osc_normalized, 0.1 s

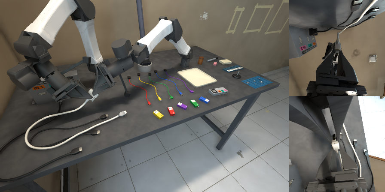R 294 -382 92, 34 46 -82, 93 -5 36, 14. L 292 -359 100, 9 -95 -31, 94 -2 34, 14. Camera 772 -369 437, -70 34 -62, 42 91 3

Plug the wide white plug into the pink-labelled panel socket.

[0.000, 0.000, 0.000, 0.000, 0.000, 0.000, 0.89, 0.000, 0.000, 0.000, 0.004, 0.006, 0.001, 0.10]
